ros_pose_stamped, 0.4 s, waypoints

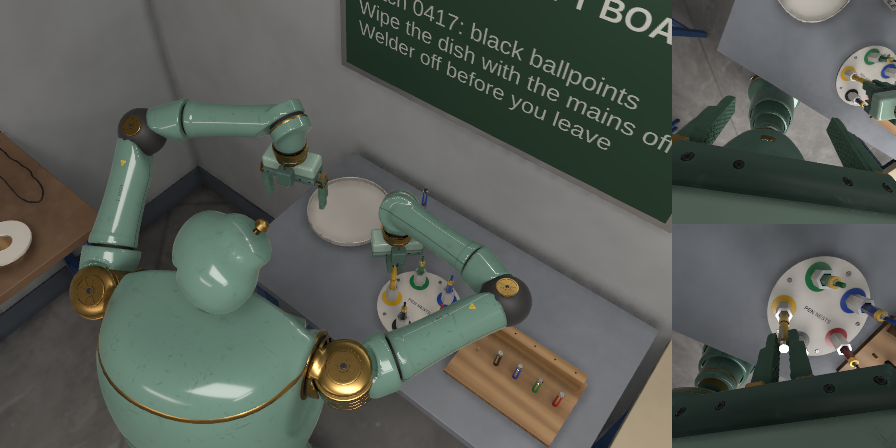R 441 -221 1000, 0 0 -100, 41 -91 0, 12. L 412 -1 1201, 0 0 -100, 0 -100 0, 110. Base. Camera -318 -401 2166, 56 24 -79, 36 -93 -3
right_pose: {position: {x: 0.4407, y: -0.2209, z: 0.9995}, orientation: {x: 0.978, y: 0.208, z: -0.001, w: 0.002}}
right_gripper: {position: 0.0122}
left_pose: {position: {x: 0.4116, y: -0.0010, z: 1.2008}, orientation: {x: -1.000, y: 0.000, z: 0.000, w: 0.000}}
left_gripper: {position: 0.1100}
base: {forward: 0.0000, left: 0.0000, turn_left: 0.000}

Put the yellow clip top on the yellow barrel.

right_pose: {position: {x: 0.4410, y: -0.2210, z: 0.9980}, orientation: {x: 0.997, y: -0.079, z: -0.004, w: -0.001}}
right_gripper: {position: 0.0272}
left_pose: {position: {x: 0.4120, y: -0.0012, z: 1.2007}, orientation: {x: -1.000, y: 0.000, z: 0.000, w: 0.000}}
base: {forward: -0.0001, left: 0.0000, turn_left: 0.000}
